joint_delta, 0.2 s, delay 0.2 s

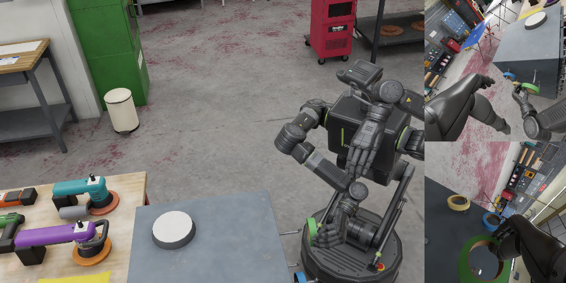R joints 115 -7 -112 89 -145 84 -152, 597 79 908, 71 -63 -33, 62 77 -13, 5, tips 15 35 124, 19 55 126, 4 54 125, -12 48 122, -28 50 109. L joints 151 33 -90 87 101 -98 55, 474 135 1211, 0 0 -100, -100 0 0, 96, tips 15 12 123, 21 -106 124, 4 -106 125, -13 -107 122, -28 -104 102. Torso joints 170. Camera 1379 445 2000, -56 -57 -60, -65 75 -11

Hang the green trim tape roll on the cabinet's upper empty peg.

R470500495502465505461495t503529487i500481492m501492496r500500500l500500500 L501500500499500499499500
